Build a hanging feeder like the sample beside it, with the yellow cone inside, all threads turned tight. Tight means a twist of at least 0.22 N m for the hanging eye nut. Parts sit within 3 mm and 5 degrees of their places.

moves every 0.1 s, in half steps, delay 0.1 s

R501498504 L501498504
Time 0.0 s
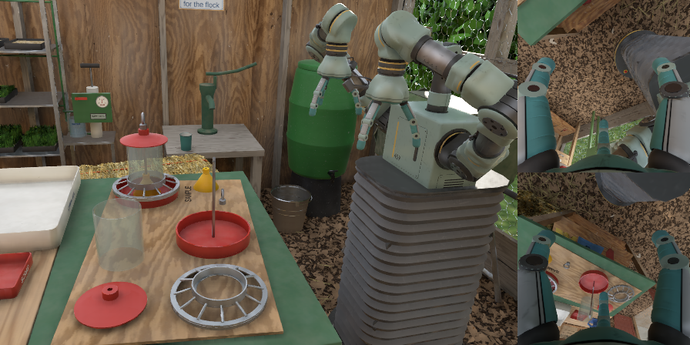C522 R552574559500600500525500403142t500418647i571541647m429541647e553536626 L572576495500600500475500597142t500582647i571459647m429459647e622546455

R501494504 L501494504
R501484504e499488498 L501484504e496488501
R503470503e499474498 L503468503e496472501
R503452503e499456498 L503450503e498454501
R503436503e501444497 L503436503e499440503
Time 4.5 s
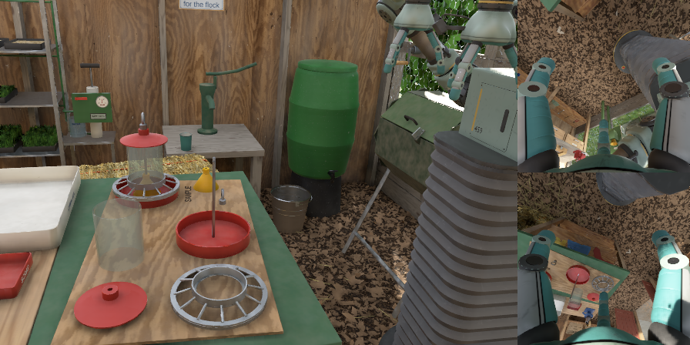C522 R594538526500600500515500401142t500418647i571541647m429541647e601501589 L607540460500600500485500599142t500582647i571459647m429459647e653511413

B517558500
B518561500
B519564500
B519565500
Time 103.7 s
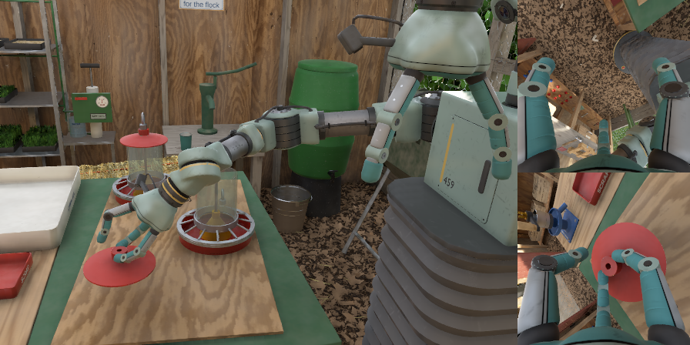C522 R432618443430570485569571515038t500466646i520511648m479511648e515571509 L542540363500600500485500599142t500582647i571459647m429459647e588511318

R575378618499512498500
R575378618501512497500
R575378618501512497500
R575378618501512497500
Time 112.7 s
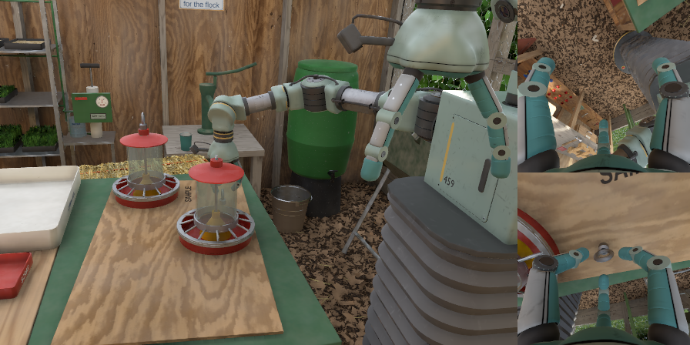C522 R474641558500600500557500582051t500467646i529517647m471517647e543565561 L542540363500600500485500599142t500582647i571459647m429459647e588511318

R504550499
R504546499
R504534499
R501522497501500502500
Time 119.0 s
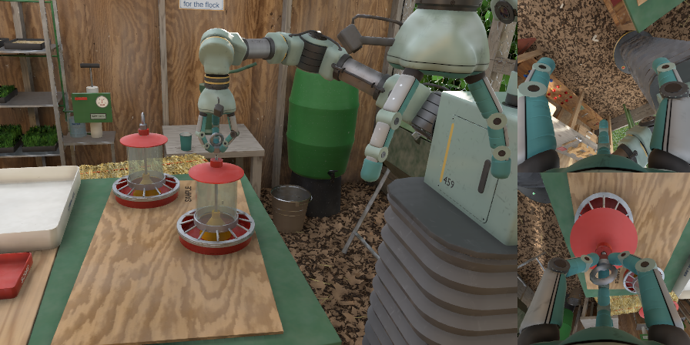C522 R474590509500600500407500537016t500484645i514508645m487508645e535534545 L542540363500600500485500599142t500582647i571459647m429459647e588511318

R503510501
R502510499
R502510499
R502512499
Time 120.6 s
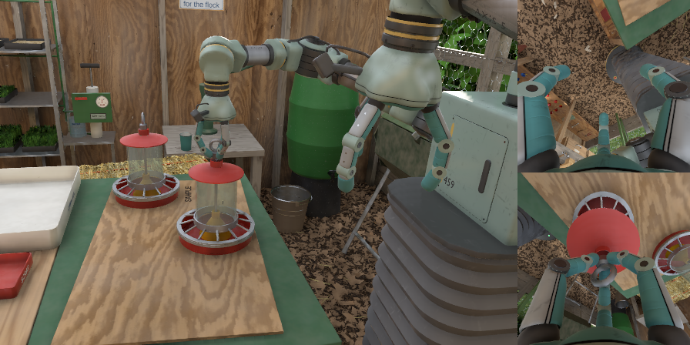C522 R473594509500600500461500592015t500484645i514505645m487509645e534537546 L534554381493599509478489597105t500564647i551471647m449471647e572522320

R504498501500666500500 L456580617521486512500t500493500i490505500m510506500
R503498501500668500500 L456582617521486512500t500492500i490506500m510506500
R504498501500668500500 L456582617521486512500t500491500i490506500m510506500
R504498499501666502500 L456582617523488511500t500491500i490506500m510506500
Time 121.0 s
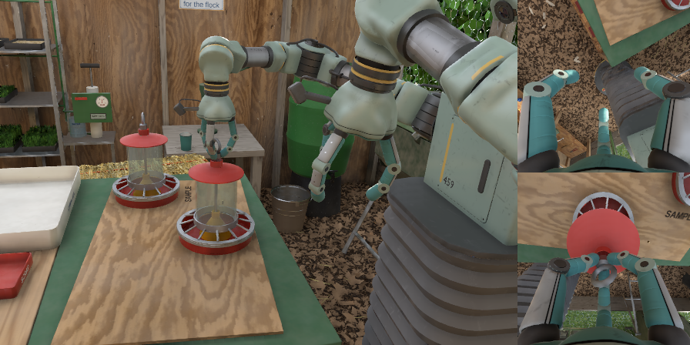C522 R473594509500600500545500589015t500484645i513506645m486509645e534539546 L527566399486597518472478594080t500554647i539477647m461477647e559532327

R504498499501666502500 L456582617523488511500t500491500i489506500m511506500
R504498499500666500500 L456582617523488511500t500490500i489506500m511506500
R504498499500666500500i486498494m511489493 L455582615522486509500t500488500i489507500m511507500
R502498499500668500500 L455582615522486509500t500488500i490506500m510506500
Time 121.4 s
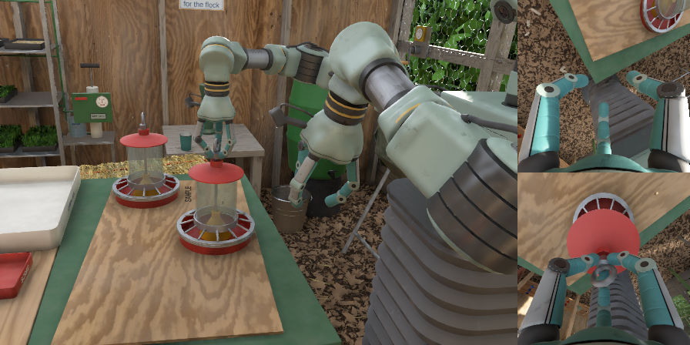C522 R473594509500600500597500524016t500484645i513507645m486509645e533542547 L519579417480594528468466588053t500542647i526485647m474485647e548543335

R502498499502668499500 L455582615522488509500t500487500i495503500m505503500
R502498499500668500500 L455582615522488509500t500487499i496502499m504502499
R501498497500666500500 L455584615522488509500t500497499i495503498m505503498e452596576
R501500497500666500500e492520494 L455584615522488509500t500490496i485509493m515509493e459600578
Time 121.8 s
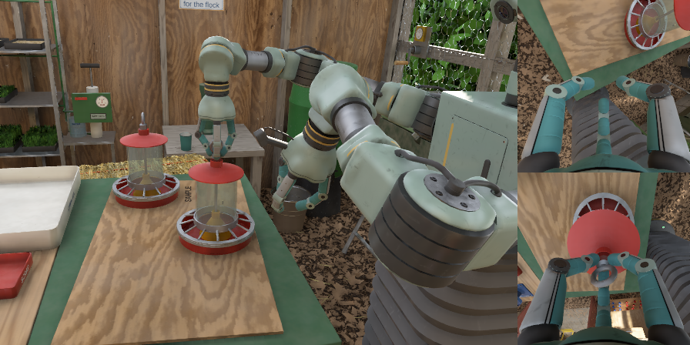C522 R473594509500600500581500442016t500485645i513508645m486508645e533545547 L512591435474589537464455582033t500528646i520489646m480489646e540555346

R501498497500666500500e489528493 L455584615522488509500t500498500i498501500m502501500
R502498499502666499500 L454582613522488509500t500490497i492505496m508505496
R502498499502666499500 L454582613524488509500t500501502i508495503m492495503
R502498499500668500500 L454582613524488509500t500500502
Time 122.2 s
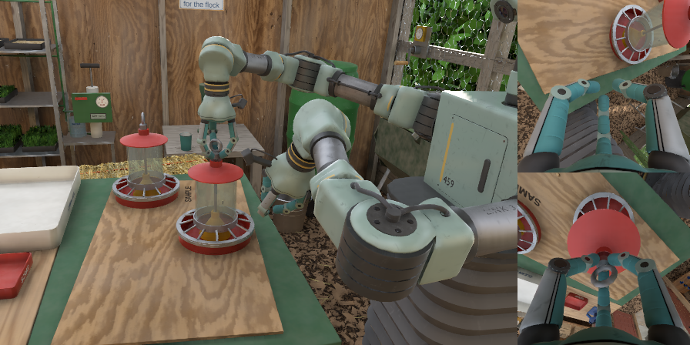C522 R473594509500600500509500400016t500485645i513508645m486508645e532549547 L505604453468583545461445574017t500521644i512493643m488493643e535570359

R502500499500668500500 L455582615524490509500
R504498499500668500500 L454582613524490509500
R504500499500666500500 L458578605522490507500
R502500499500664500500 L462568593520490508500
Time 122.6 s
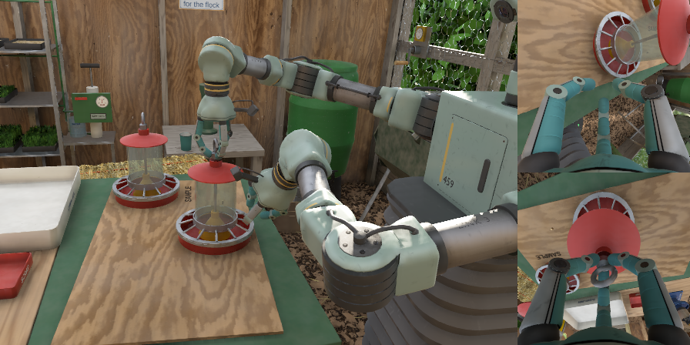C522 R473595509500600499430500429016t500485645i513508645m486508645e531553547 L497617471462576553459435564030t500523647i520488646m480488646e534585372

R504498499500656500500 L474552570515494506500
R504498499500644500500 L483534548510496505500
R504498499500620500500e489536487 L491520529507498502500
R504500499499580498500
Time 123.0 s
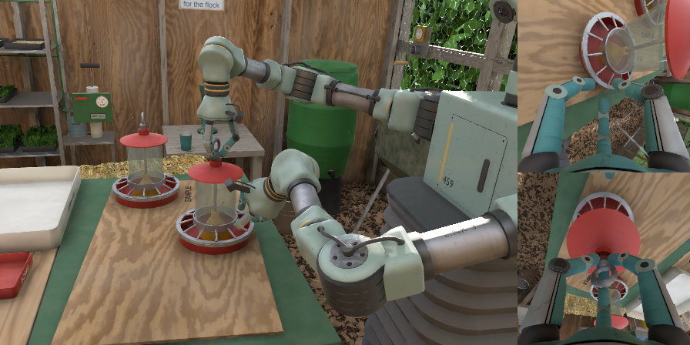C522 R473595509499600500400499498016t500485645i513508645m486508645e530557546 L494624481459572557459430559030t500523647i520488646m480488646e536593380

L500502506
Rm513489492
hold
hold
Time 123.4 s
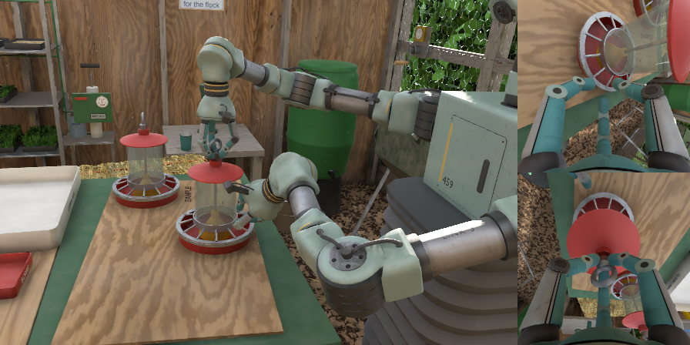C522 R473595509500600499401500517016t500485645i513508645m486508645e530559545 L493624482459571557458430558030t500523647i520488646m480488646e536594381

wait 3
L504494499
L506494498
hold
hold
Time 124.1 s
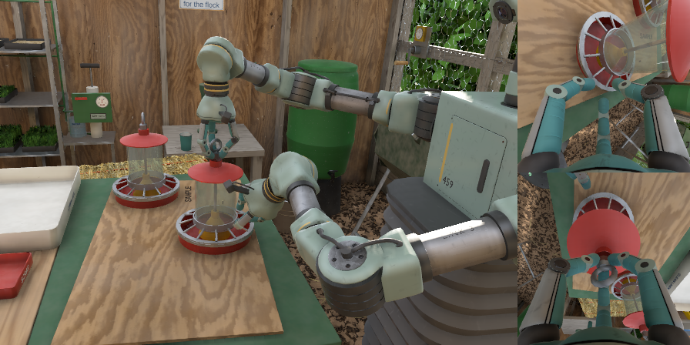C522 R473595509500600499401500517016t500485645i513508645m486508645e530559545 L494624482459571557458430558030t500523647i520488646m480488646e536593381

hold
R504496499502496499500t500508496i489497495m511490493 L500500500
R504494499502486499500t500503499i495499498m505496498 L498504505
R504494499503448501500t500499500i501500500m499500500 L493512511501498502500
R504494499503404501500t500498500i502501500m499501500 L489520518
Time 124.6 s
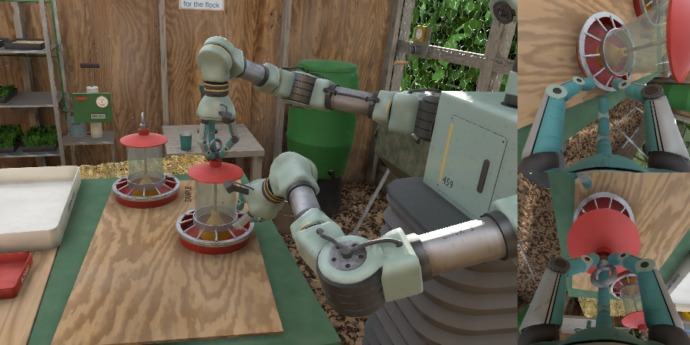C522 R473594509500600500401500511018t500484645i514508645m485509646e530558545 L493625482459571557458430558030t500523647i520488646m480488646e536594382

R504494501501368502500t500497500i503501500m498501500 L486526522
R504494499500350500500t500497500i502501500m498502500e505464502 L483530523
R504496499500344500500t500498500i502501500 L481530525
R503496497500342500500 L481532525500498500500
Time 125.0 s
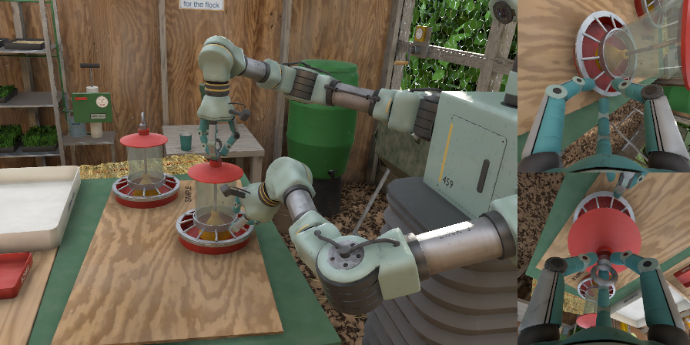C522 R473594509500600500418500443024t500480645i516510645m482510646e531554546 L490629486458571557458429557030t500523647i520488646m480488646e537596386

R503496497500340500500t500499500i502501500m499501500 L483532525
R503496497500340500500t500497501i503501501m498501501 L484534522501498502500
R502496499500340500500i503501501 L489534517501498502500
R502498499500340500500t500497501 L495532510
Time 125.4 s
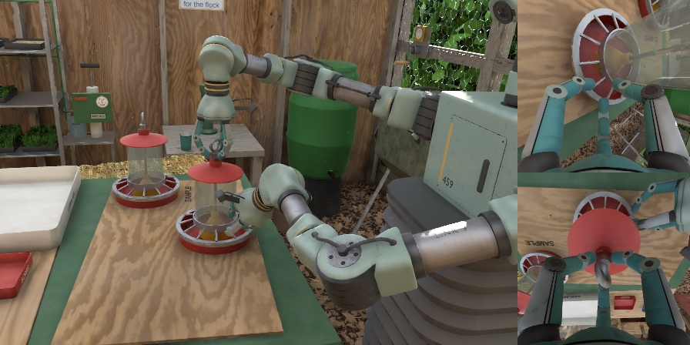C522 R473594509499600500486500401028t500478646i519511646m481511646e532549547 L487635490458571557458429557030t500523647i520488646m480488646e538599391

R504496499500340500500m499501500 L499526504
R503498497500340500500i501501500 L500518500
R503496497500340500500 L502512499
R503496497500340500500m499500500 L504508499
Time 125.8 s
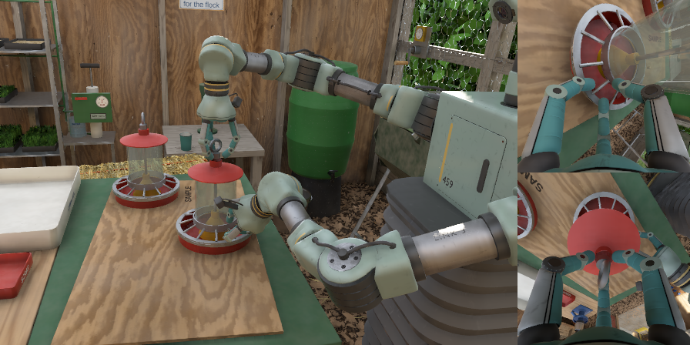C522 R473594509500600500564500423031t500476646i520512646m480512646e533546547 L487639490457571556458429557030t500523647i520488646m480488646e539601392

R504496499500340500500 L504506499
R504496499500340500500 L504506499
R504496499500340500500 L501506497
R503496497500340500500 L502506499
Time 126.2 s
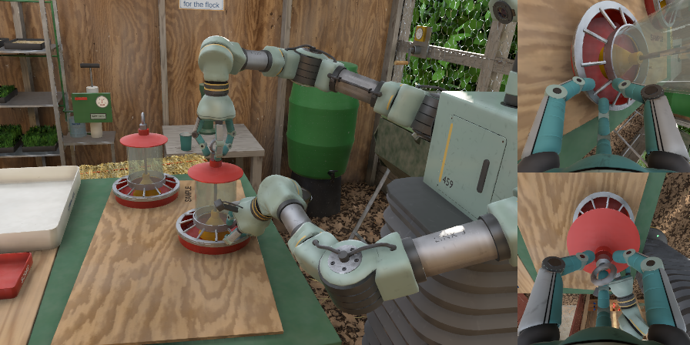C522 R473594509500600500600500496032t500476646i521512646m479512647e533542546 L487640491457570557458429557030t500523647i520488646m480489646e540602392

R503496497498340501500 L501506497
R502498499498340501500 L503508497
R502498499498340501500 Li500499501m500499501
R502498499500340500500 Lm500498501
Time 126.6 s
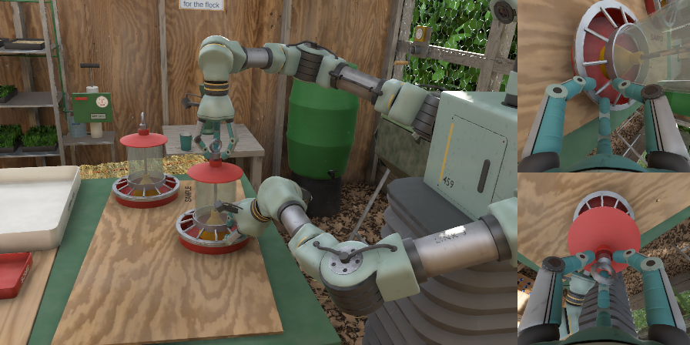C522 R473594509501600499571500571032t500476646i521512646m479512647e533540546 L487641490457570557458429556029t500523647i520491646m480491646e540603392

R502498499500340500500 Li500497502m500497502
R502496499500340500500 Lm500496502
R504496499500338500500 Li500495502m500495502
R503496497500338500500 Li500495501m500494501
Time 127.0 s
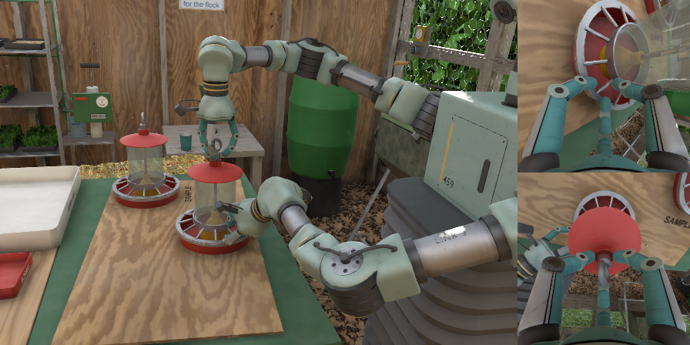C522 R473594509501600500495500600032t500476646i521512646m479512647e534537545 L487641491457570557458429556028t500523647i520491647m480492647e540603392

R503498497500338500500 Li500494501
R501498497500340500500 Lm499493501
R502498499500340500500 Li500493501
R504496499498348501500 Lm499492501
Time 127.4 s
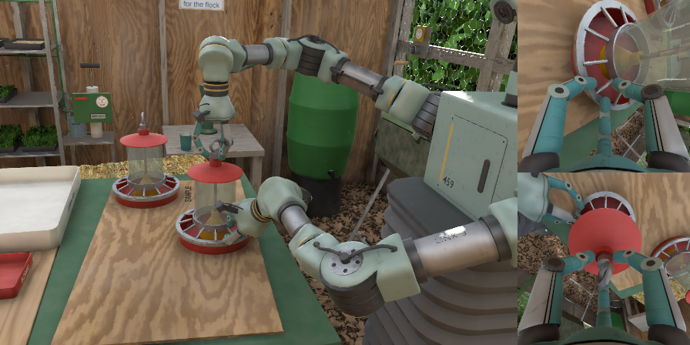C522 R473594509500600501423500563032t500476646i521512646m479512647e534535545 L487641491457570557459429556028t500523647i520491647m480491646e540603392

R504498499500386500500 Li500493501
R504496499500432500500 Li501492501
Lm499492502
L503508497m499491502
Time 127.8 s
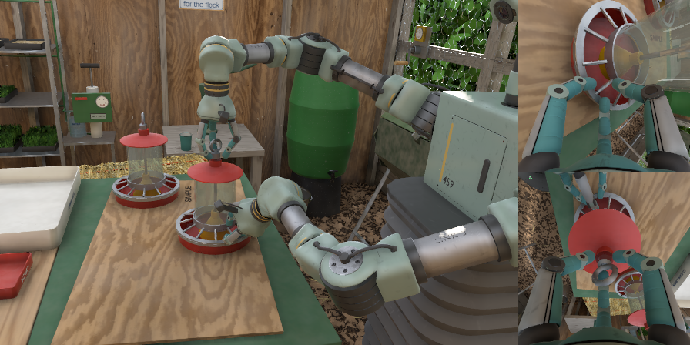C522 R473594509500600501402500519032t500476646i521512646m479512647e534534545 L487641491457570557459428556029t500523647i520490646m480490646e540603392

Li500492501
L503508497
Li500492501
L503514497
L503516497m498491502
L503520497i500492501
Lm498490502
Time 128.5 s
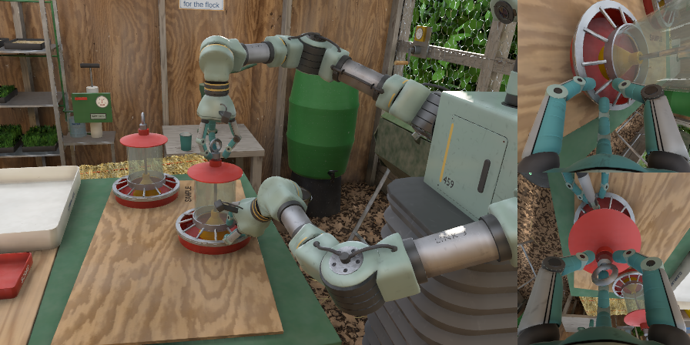C522 R473594509500600501402500518032t500476646i521512646m479512647e534534545 L487640491457570557459428556029t500523647i520489646m481490646e540603392

L503520497i500491501
Lm498489502
hold
Li500490502m497488502
hold
Li500489502
Rt500504500i497498500m504498500 Lm497487503
R501498497498500501500 L503522497
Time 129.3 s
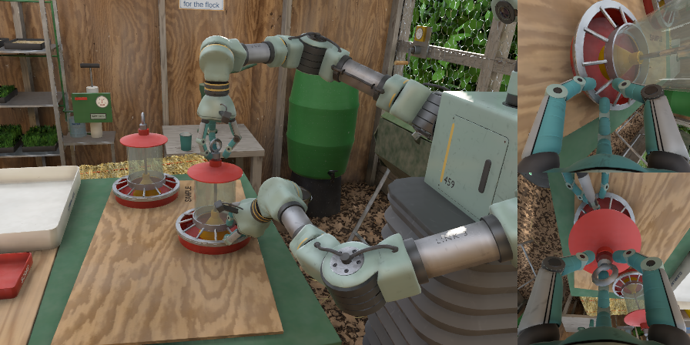C522 R473594509500600501402500518032t500476646i520512646m479512647e534534544 L487641491457570557459428556029t500523647i520490646m481490646e540603393

R501498497498502501500t500505500i496498500m504498500 Li500488502
R502498499498504501500t500504500i496498500m504498500 Lm497486503
R502498499500510500500t500504500i496498500m504498500
R500498500500524500500t500502499i498498499m503498499 Li500487503
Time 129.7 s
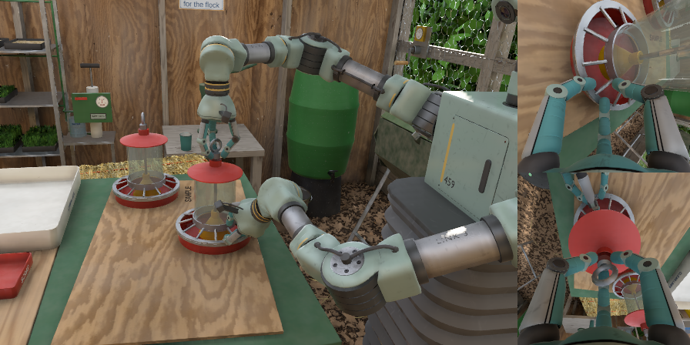C522 R473594509500600500402500519021t500482646i516510646m484510647e535534545 L487641491456569557459428556029t500523647i520490646m481490646e540603393

R499498498500542500500t500505498i493496497m508495496 Lm497485504
R501498497500580500500t500508496i489493494m512493493
R502498499500616500500t500508496i488494494m513492493
R502498499500646500500t500508496i488495494m513492493 Li501486502m496484503
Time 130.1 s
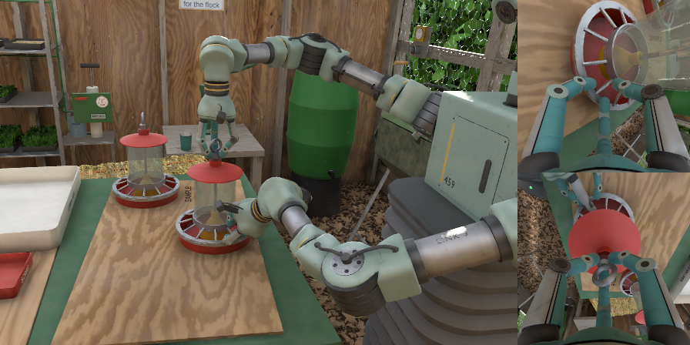C522 R473594509500600500410500543016t500485645i515507646m486509646e534535545 L487641491456569557459428556029t500523647i520490646m481490646e540603393

R502498499500660500500i487496493m512491492
R502496499500664500500m512491493
R502496499500666500500 Lm496483503
R502496499500666500500t500509495i485496492m513490492
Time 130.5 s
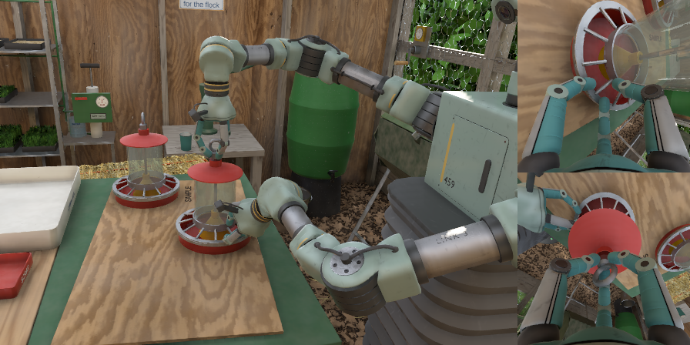C522 R473594509500600500469500595016t500485645i515507645m487509646e534537545 L487640491457569557459428556029t500523647i520490646m481490646e540603393

R504496499500668500500 Li501485502
R504496499500668500500 Lm495483503
R503496497500668500500 L502524495m495482503
R503496497500668500500
